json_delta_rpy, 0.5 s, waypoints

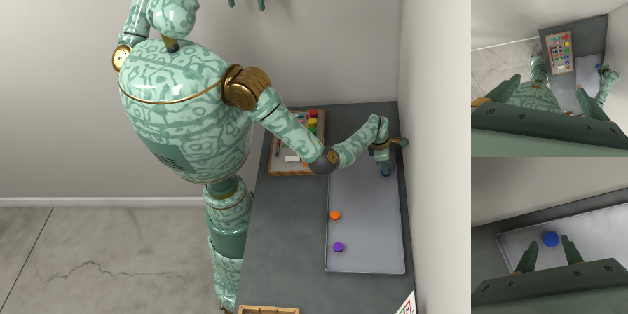R 323 -533 46, 7 -14 -99, -92 -39 -1, 47. L 345 -48 637, 0 0 -100, 0 -100 0, 110. Base. Camera -741 -917 1390, 48 51 -72, 53 -82 -23

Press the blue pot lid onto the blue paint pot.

{"right": {"position": {"x": 0.1, "y": -1.6, "z": -8.6}, "rotation": {"roll": -0.1, "pitch": -0.1, "yaw": 0.0}}, "left": {"position": {"x": 0.0, "y": 0.3, "z": 0.0}}}
